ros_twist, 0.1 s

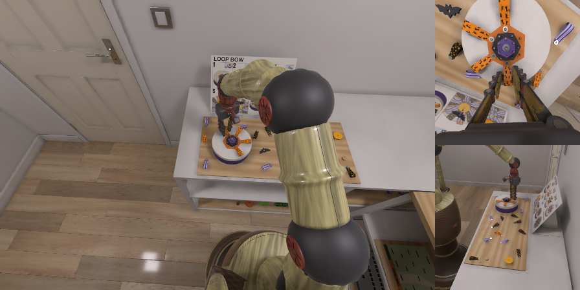R 555 360 88, 0 0 -100, -73 68 0, 25. Base. Camera 41 219 849, 47 17 -86, 34 -94 0

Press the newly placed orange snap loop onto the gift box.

twist: {linear: {x: -0.007, y: -0.021, z: 0.087}, angular: {x: 0.29, y: -0.27, z: 0.00}}
gripper: {position: 0.032}
cmd_vel: {linear: {x: 0.000, y: 0.000}, angular: {z: 0.00}}
